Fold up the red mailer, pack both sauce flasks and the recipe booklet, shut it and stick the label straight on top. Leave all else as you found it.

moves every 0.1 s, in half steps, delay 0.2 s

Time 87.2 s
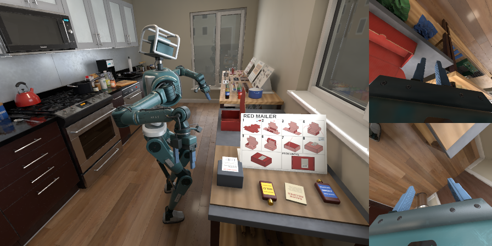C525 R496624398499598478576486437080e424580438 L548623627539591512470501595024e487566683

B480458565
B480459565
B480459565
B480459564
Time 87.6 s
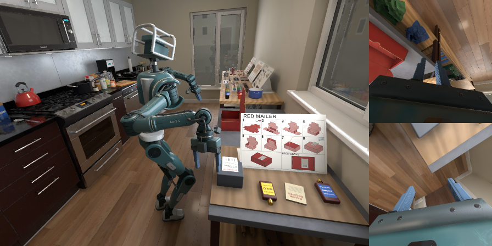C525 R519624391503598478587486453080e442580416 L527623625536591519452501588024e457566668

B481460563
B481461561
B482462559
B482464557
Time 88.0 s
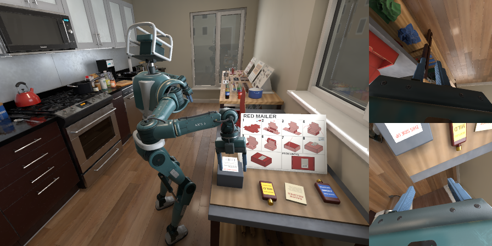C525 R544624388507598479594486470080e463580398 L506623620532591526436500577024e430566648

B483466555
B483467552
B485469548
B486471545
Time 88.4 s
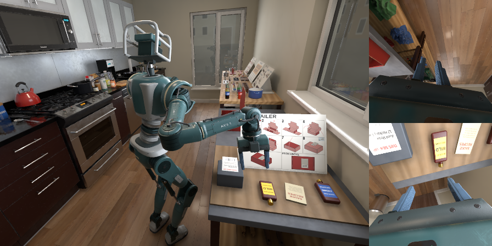C525 R566624390511598481598486486080e485580386 L490623612527591531424501565024e409566626

B487474542
B487477537
B489479534
B490482529
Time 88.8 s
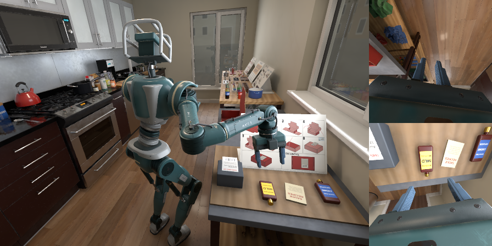C525 R582624393513598482599486499080e504580379 L478623603523591534416500554024e395566607

B492484525
B493487520
B495491515
B496494511
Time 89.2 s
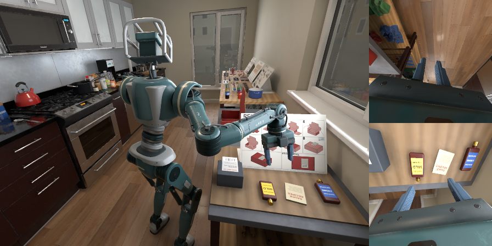C525 R593624397515598483599486508080e516580375 L471623597520591536412500547024e388566593

hold
hold
hold
hold
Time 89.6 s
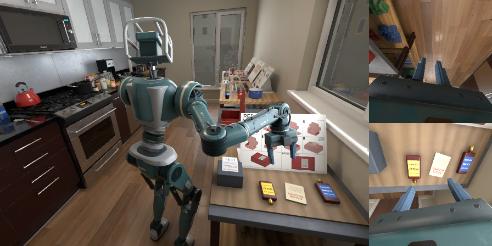C525 R596624398515598484599486510080e521580374 L469623595519591536411500545024e385566587

hold
R537520492500508500500
R573538487500516500500
R589546484500518500500
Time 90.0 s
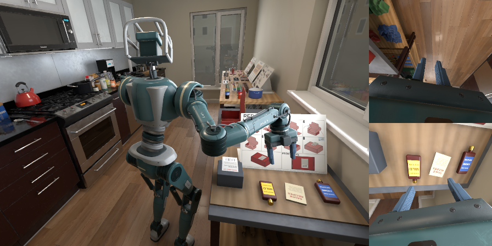C525 R596624398515598484599486510080e521580374 L469623596519591536411500545024e385566588

R591546483500518500500e578506526
R588544483500520500500e580508532
R589546484500520497500
R591546483500518497500
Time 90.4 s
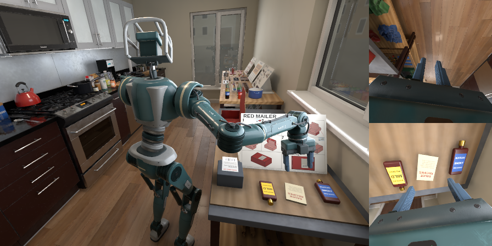C525 R614634394512598482599487496080e535581378 L469623596519591536411500545024e385566587

R589546482500518500500
R589546484500518500500
R583542487499518498500
R553522490499512496500
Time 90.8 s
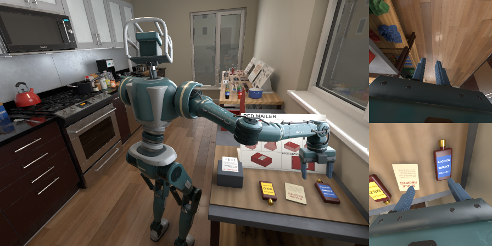C525 R633645391509598481598488482080e553580387 L469623596519591536411500545024e385566587

R521504494
R503500498
R502500499500500500500
hold
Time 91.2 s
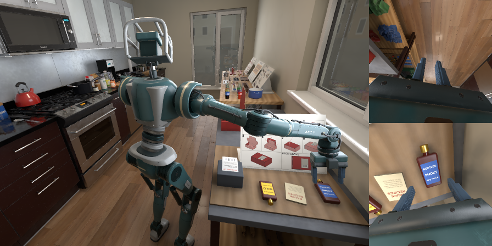C525 R642649389509598480596486476080e565577397 L469623596519591536411500545024e385566588

hold
R504522492
R508542484500498500500
R512546486
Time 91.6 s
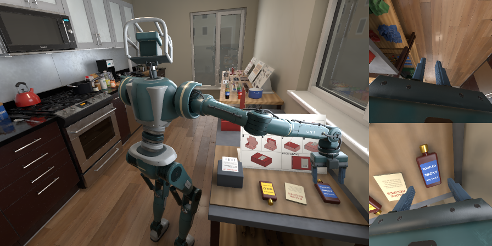C525 R642649389509598480596486476080e565577397 L469623596519591536411500545024e385566587

R510538493
R508530497
R504528499
R504526502
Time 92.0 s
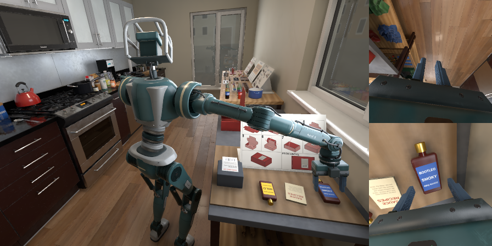C525 R644659386509598480596487476080e570576403 L469623596519591536411500545024e385566587

R502514503
hold
hold
R500500500
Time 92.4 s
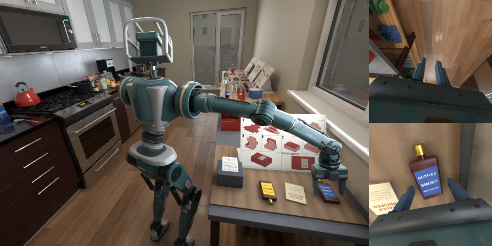C525 R645662386509598480596486476080e575573410 L469623596519591536411500545024e385566587

hold
hold
R498480501
R497460502
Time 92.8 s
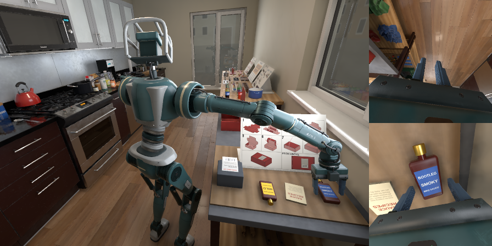C525 R645662386509598480596486476080e575573410 L469623596519591536411500545024e385566587

R498460514e475496461
R498472524e487492480
R499486521
hold
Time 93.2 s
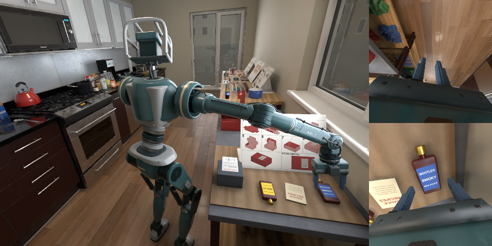C525 R645656388509598480596486476080e571573404 L469623595519591536411500545024e385566587

hold
hold
R497504487
R495510474
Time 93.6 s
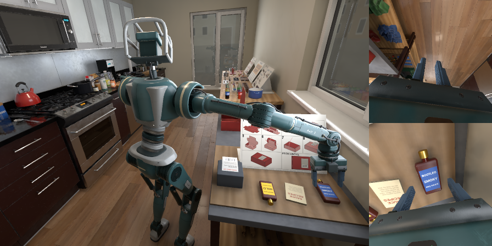C525 R644654390509598480596486476080e570573403 L469623596519591536411500545024e385566587

R496520478
R500528490
R506532498
R506532498
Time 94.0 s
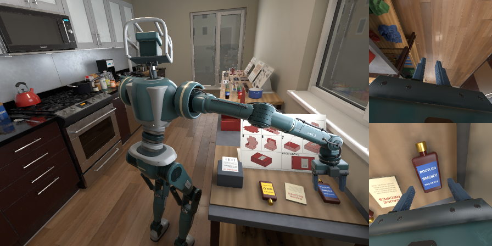C525 R644657386509598480596486476080e570573403 L469623595519591536411500545024e385566587

R504520499
hold
hold
hold
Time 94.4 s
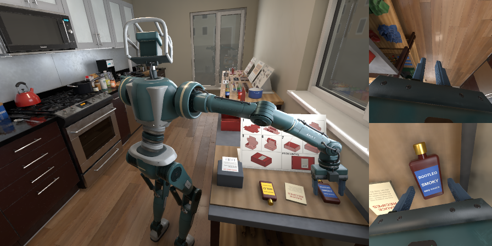C525 R644663386509598480596486476080e575573410 L469623596519591536411500545024e385566588

hold
hold
R501500502
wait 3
R499480498
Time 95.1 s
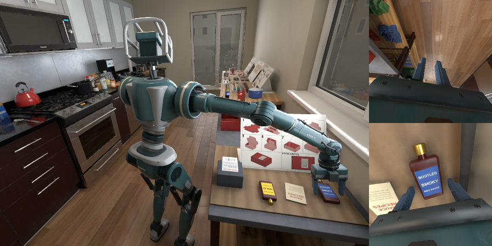C525 R645663386509598480596486476080e575574410 L469623596519591536411500545024e385566587

R498460501
R499460511
R499470521
R498486517
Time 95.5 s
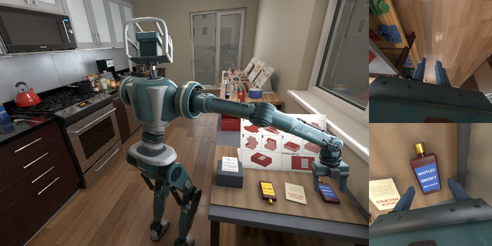C525 R644657386509598480596486476080e572573406 L469623596519591536411500545024e385566587

R499496506
R500500500
hold
R499502498
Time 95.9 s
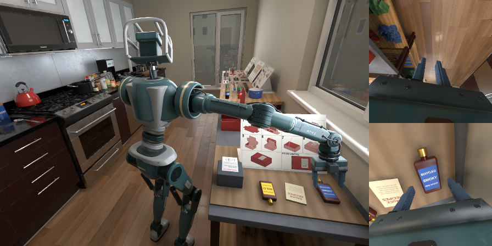C525 R644654389509598480596486476080e570573403 L469623596519591536411500545024e385566587

R497506490
R495512481
R499520486
R502528493
R507530500
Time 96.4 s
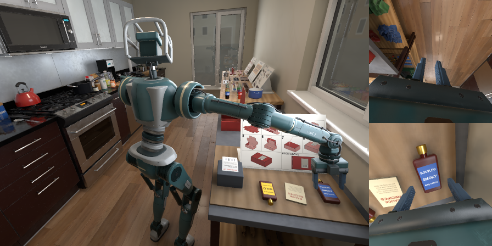C525 R644656387509598480596486476080e570573403 L469623596519591536411500545024e385566587

R507528500
R503518500
hold
hold
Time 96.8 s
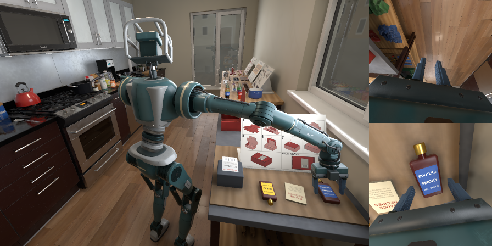C525 R645662386509598480596486476080e575573409 L469623596519591536411500545024e385566588

hold
R500480500
R498462501
R496460508
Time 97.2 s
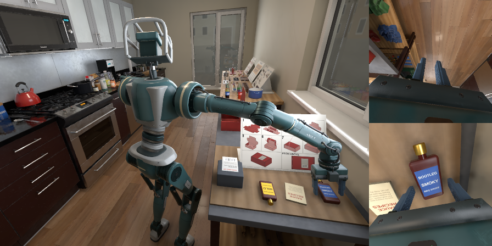C525 R645663386509598480596486476080e575574410 L469623596519591536411500545024e385566587

R495470516
R497484515
hold
hold
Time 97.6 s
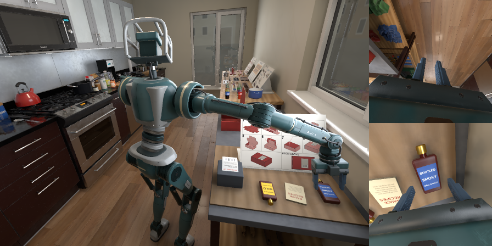C525 R644655388509598480596486476080e570573403 L469623596519591536411500545024e385566587

hold
hold
R503518500
R506534501
R506540501
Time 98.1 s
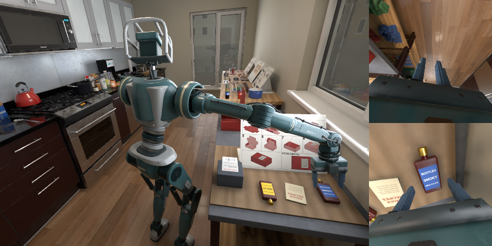C525 R644655389509598480596486476080e570573403 L469623596519591536411500545024e385566587

R504538499
R504524499
R503508500
hold
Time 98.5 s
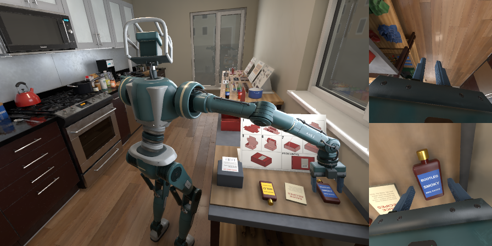C525 R645662388509598480596486476080e575573410 L469623596519591536411500545024e385566587

hold
R500500500500500500494
hold
hold
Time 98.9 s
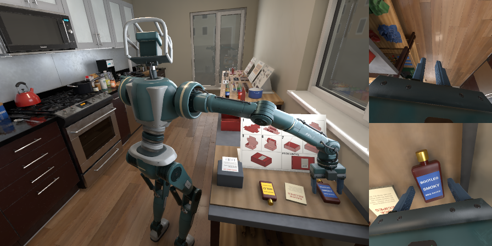C525 R645663388509598480596486476080e576574411 L469623596519591536411500545024e385566588

R500500500500500500494
hold
R500500500500500500494
hold
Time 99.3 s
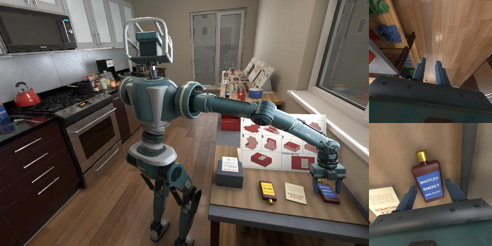C525 R645663388509598480596486476068e576574411 L469623596519591536411500545024e385566588

R500500500500500500494
hold
R498500501500500500494
hold
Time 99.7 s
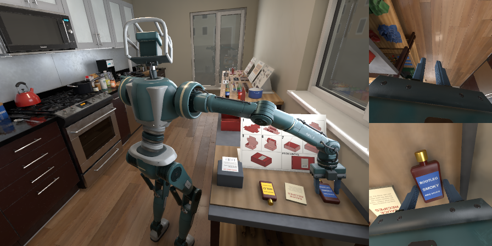C525 R645663388509598480596486476059e576574411 L469623596519591536411500545024e385566587

R500500500
R500498500
R497484500501500502500
R496466501
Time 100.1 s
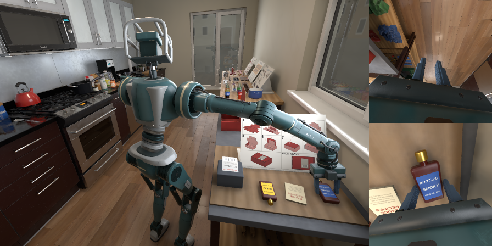C525 R645663388509598480596486476059e575574411 L469623596519591536411500545024e385566587

R490444500e467490447
R487428503e459490443
R483410508498494497500e451488439 Le499500498
R481400517496490495500
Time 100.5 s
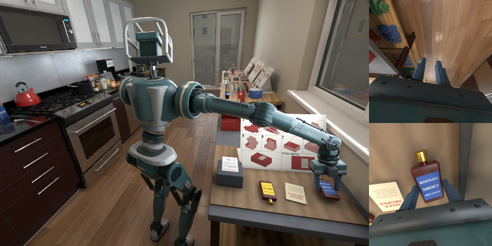C525 R644657389508598481596487476059e571573405 L469623596519591536411500545024e385566587

R479390521495486494500
R477388526494484492500
R478388527494484492500
R476390528494484492500
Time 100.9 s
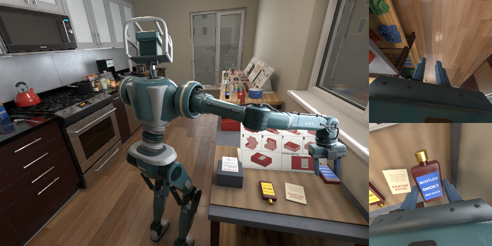C525 R640636392513597479597483483059e560570392 L469623596519591536411500545024e385566588

R476392528495484494500
R476394528495484494500
R477398536495482494500
R476406544495478494500
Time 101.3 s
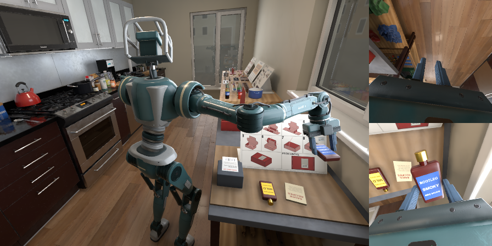C525 R635612398522595476597477495059e553567387 L469623596519591536411500545024e385566588

R473420554492472493500e500502500
R472432565492468493500e505504504
R471448578492464493500e506494505
R470460589491460495500e502480503
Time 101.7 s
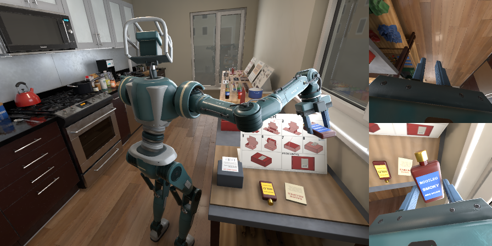C525 R630592406530592476595472512059e551566386 L469623596519591536411500545024e385566588

R467474598491454495500
R467484608492452496500
R468488613491450495500
R465490615489448496500
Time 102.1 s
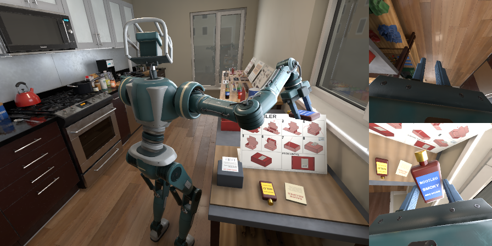C525 R623583425541589481586470542059e552564386 L469623596519591536411500545024e385566587

R464488614489448496500
R462488615491450495500
R461492613492450496500
R457494611490448497500
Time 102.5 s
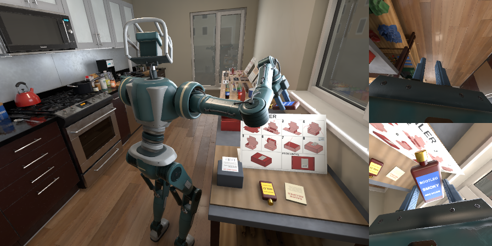C525 R616581449549587491563472572059e560564392 L469623596519591536411500545024e385566588

R452494608489448499500
R449496607488450501500
R443500607488448504500
R439502605488448504500e545508584
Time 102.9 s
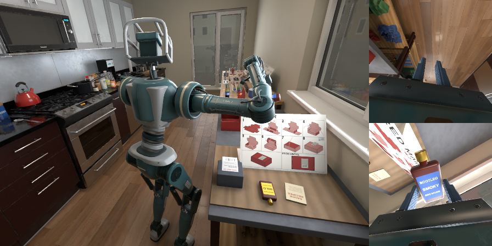C525 R607579472552585504530477592059e570566403 L469623596519591536411500545024e385566587

R435504603488448504500e540502588
R431506601486448505500e535500594 Le502496499
R430508599488450507500e528494595
R432504598488450507500e520480591
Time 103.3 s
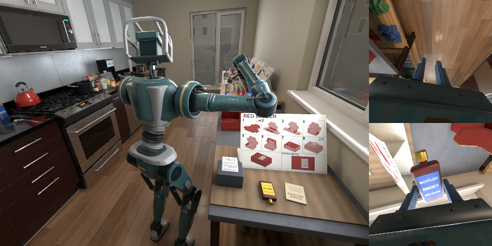C525 R594580495545588515493486599059e581568422 L469623596519591536411500545024e385565588

R430504597488448507500e512466584
R429506598486448505500e506462589
R430506597486448505500e501470593
R430506597488448507500e494472593
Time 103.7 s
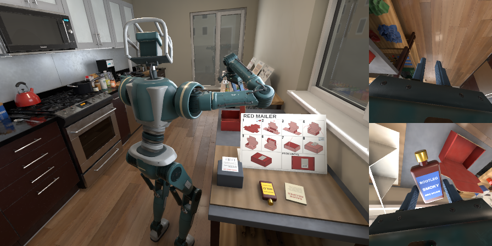C525 R580581516533592521458495590059e586564442 L469623596519591536411500545024e385565587

R430506597486448508500e488472593
R434504588488452507500e483478589
R457502556494470505500
R486500518498490501500
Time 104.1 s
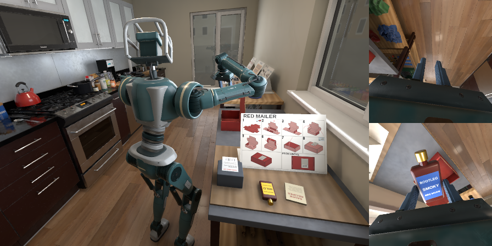C525 R565583536520596521427500568059e584557462 L469623596519591536411500545024e385565587

hold
hold
R500500500
hold
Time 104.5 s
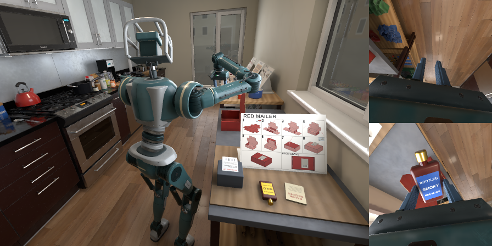C525 R560583543515597520418501557059e583556470 L469623595519591536411500545024e385565587

R500500500
R500500500
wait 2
B501501500
B508504499
B521509497
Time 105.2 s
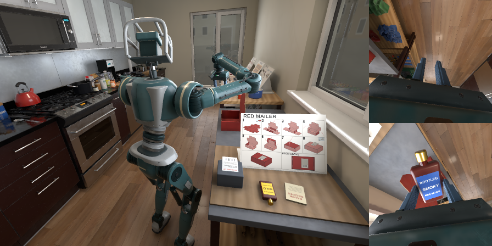C525 R560584544515597520418501558059e583556470 L469623596519591536411500545024e385565587

B535515495
B546521494
B551523493
B551522493
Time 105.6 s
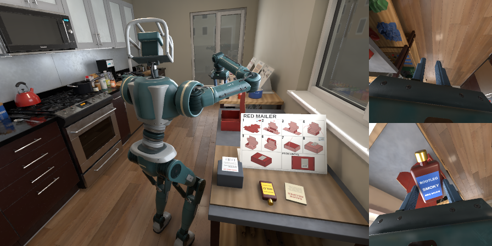C525 R562583551515597521419500558059e584556477 L471623603519591536411500546024e388565596

B544519494
B532515496
B518508498
hold
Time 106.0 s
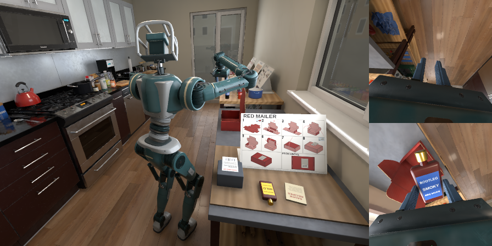C525 R568584572516597520420501560059e589556497 L478623626520591535412500547024e395565620

hold
hold
hold
R500500503
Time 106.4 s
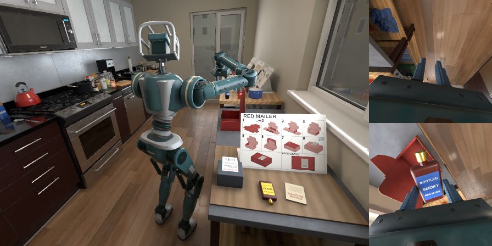C525 R569584576516597520420501560059e590556502 L480623631520591535412500548024e396565625

hold
hold
hold
R515534509500522503500
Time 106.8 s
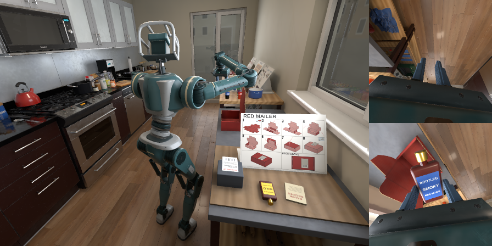C525 R569584576516597520420501560059e590556501 L480623631520591536412500548024e396565625

R532570518500544503500
R538588524498554504500
R538588524499554506500
R536586520499554506500
